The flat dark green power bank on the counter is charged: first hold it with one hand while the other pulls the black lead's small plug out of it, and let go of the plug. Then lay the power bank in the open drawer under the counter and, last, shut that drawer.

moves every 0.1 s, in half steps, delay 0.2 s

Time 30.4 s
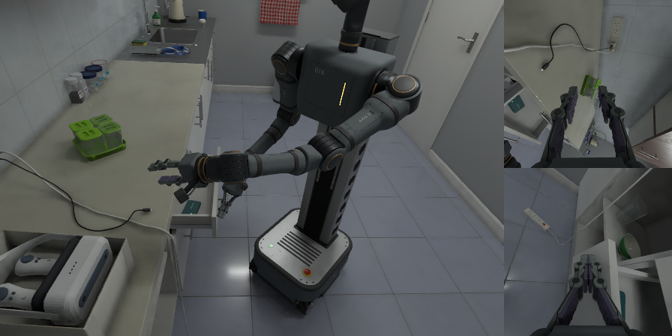C537 R479723464463558428418442496000e551656560 L446626405416540536457410499036e559620431

R377496492501534501500
R386496493500536503500
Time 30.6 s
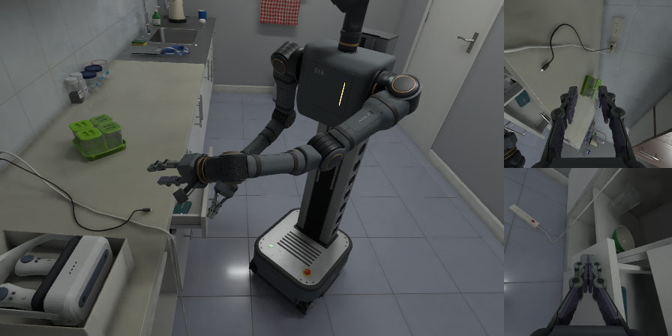C537 R469724463457558431418443503000e546658558 L445627405416540536457410499036e559620430

R394494493499536501500
R410494495499530501500
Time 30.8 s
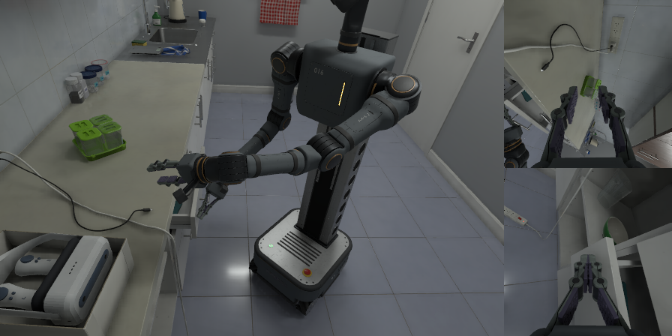C537 R459724462450558436419443511000e540659554 L445627405416540536457410499036e559620431

R427494496499520501500
R446494497
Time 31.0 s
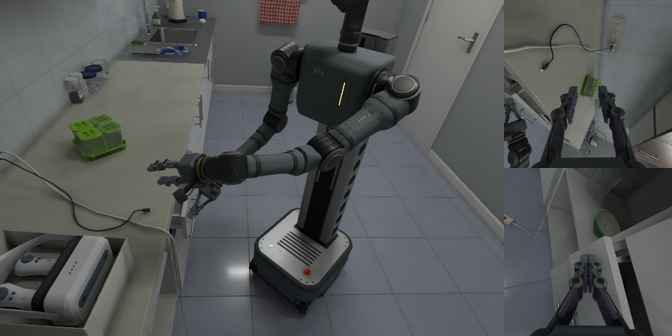C537 R450724461444558441421442519000e536660550 L445627405416540536457410499036e559620431

R462496499500506500500
R476496500
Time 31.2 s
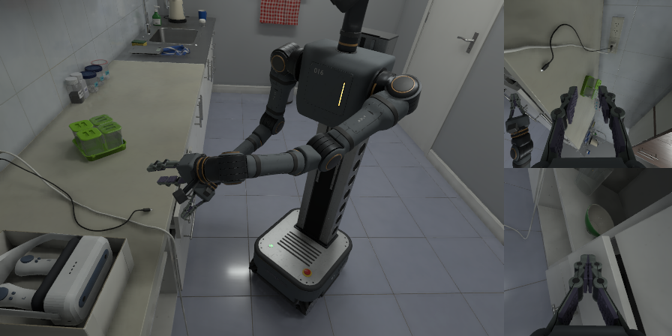C537 R444723461440558444422442524000e532661547 L445627405416540536457410499036e559620431

hold
hold
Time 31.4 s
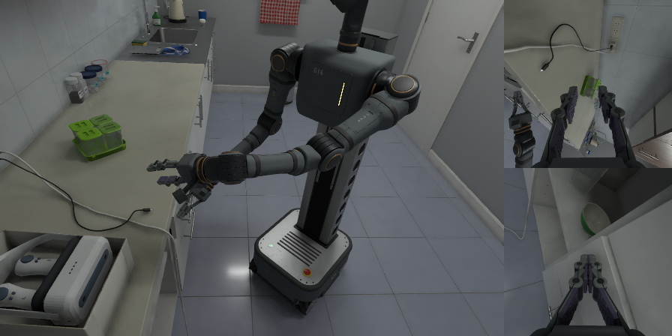C537 R440723461440557445422442525000e530660546 L445627405416540536457410499036e559620431

hold
hold
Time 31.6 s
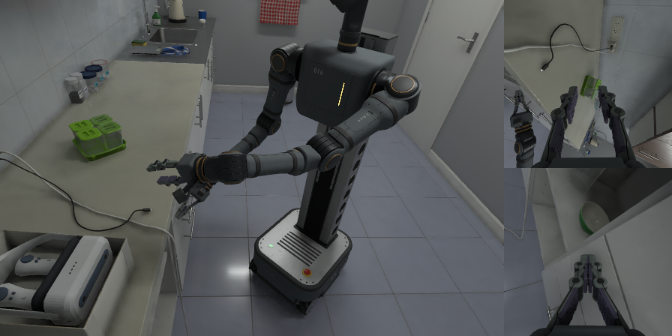C537 R439723461440558445422442525000e529660545 L445627405416540536457410499036e559620431

hold
R504498499
R506498497
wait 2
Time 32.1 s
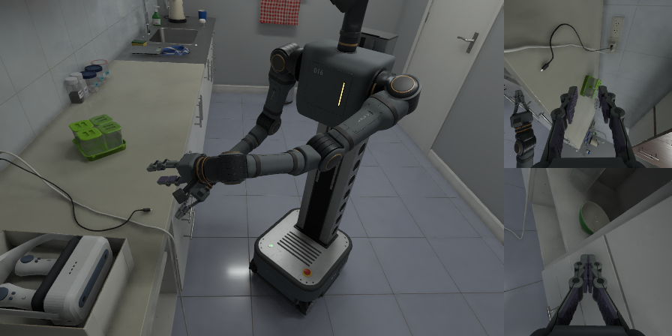C537 R440723461440558445422442525000e529660545 L445627405416540536457410499036e559620431

hold
R514496501
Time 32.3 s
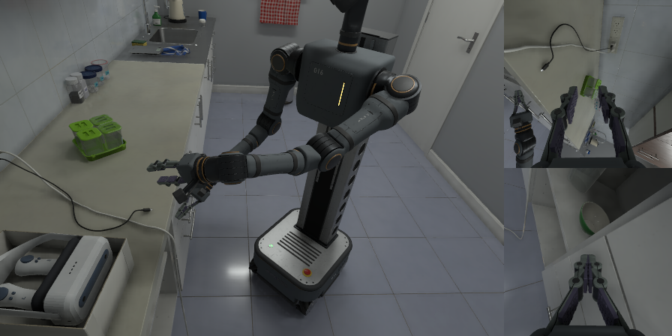C537 R440723461440558445422442525000e529660545 L445627405416540536457410499036e559620431

R528492501500500500540
R555486504500500500540
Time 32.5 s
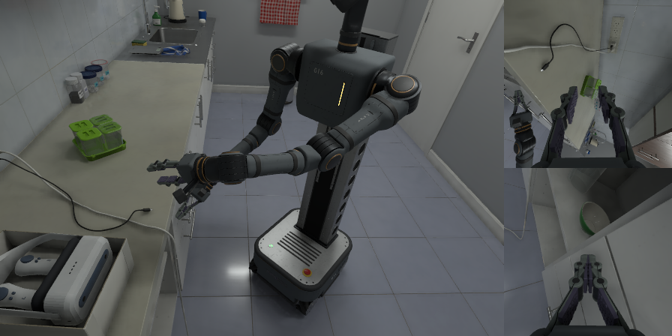C537 R440723461440558445422442525000e529660545 L445627405416540536457410499036e559620431

R578480505500500500540
R595476504499500501540
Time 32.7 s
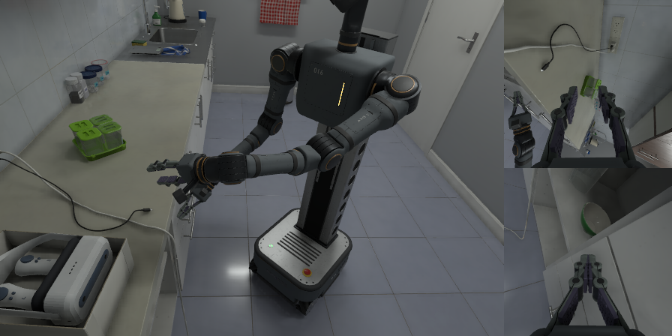C537 R442723461440558445422442525000e530661546 L445627405416540536456410499036e559620431

R598476504499500501540
R583482503500500500540
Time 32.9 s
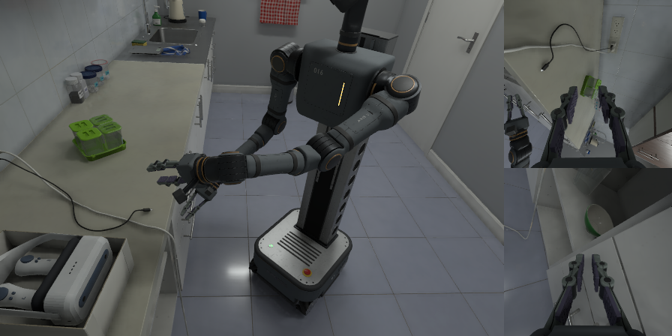C537 R449721461440558445422442525020e535661547 L445627405416540536457410499036e559620431

R561486502500500500530
R535492500
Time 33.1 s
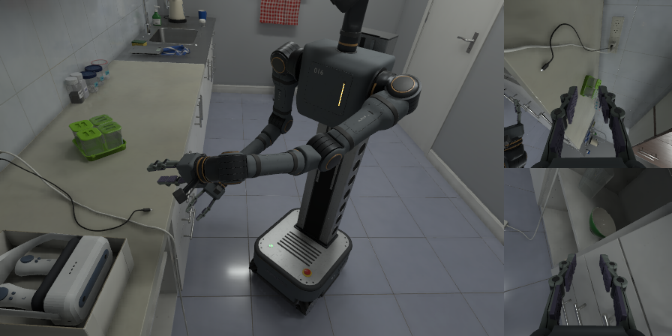C537 R457720462439557445422442525048e542660549 L445627405416540536457410499036e559620431

hold
hold
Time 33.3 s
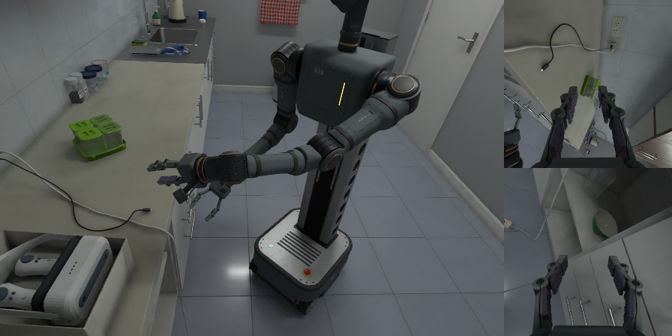C537 R461719462439558445422442525071e548660550 L445627405416540536457410499036e559620431

hold
hold
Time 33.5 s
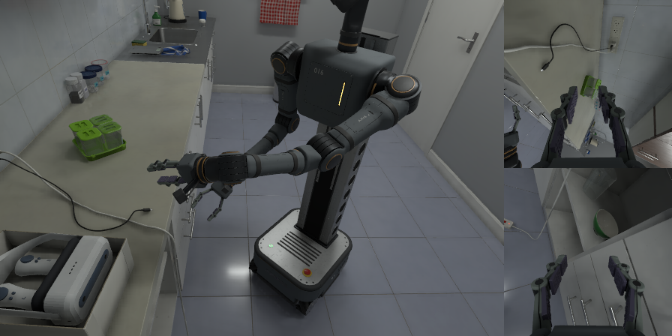C537 R463718462439558445422442525071e549660550 L445627405416540536457410499036e559620431

hold
hold
R500498503
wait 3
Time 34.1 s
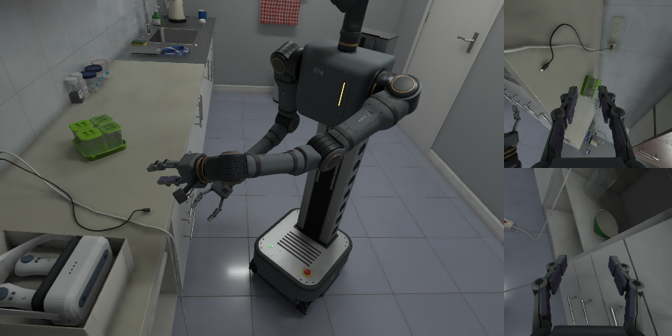C537 R462719462439558445422442525071e549659550 L445627405416540536457410499036e559620431

hold
hold
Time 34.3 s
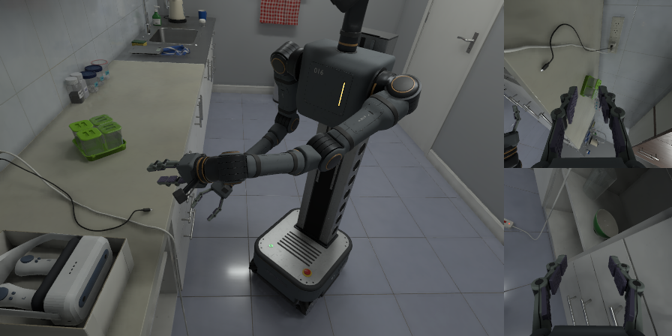C537 R462719462439558445422442525071e549659550 L445627405416540536457410499036e559620431

hold
hold
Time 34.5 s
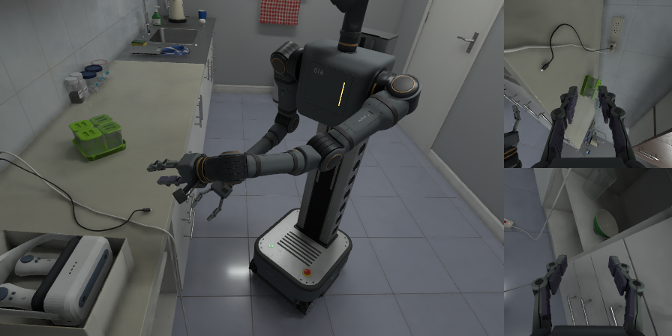C537 R462719462439558445422442525071e549659550 L445627405416540536457410499036e559620431

hold
hold
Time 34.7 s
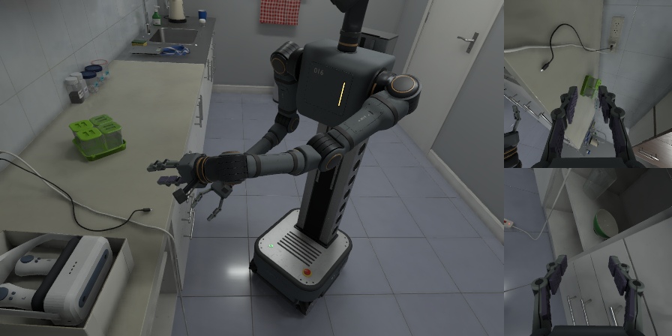C537 R462719462439558445422442525071e549659550 L445627405416540536457410499036e559620431

hold
hold
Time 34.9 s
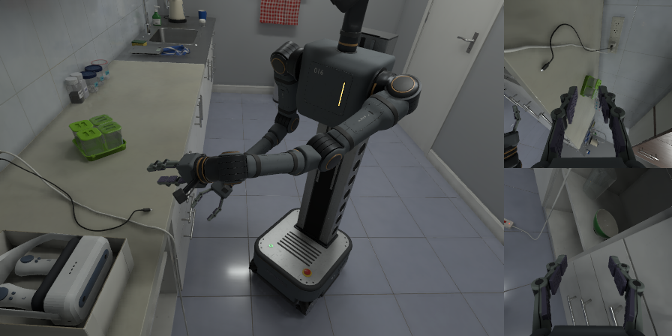C537 R462719462439558445422442525071e549659550 L445627405416540536457410499036e559620431

done
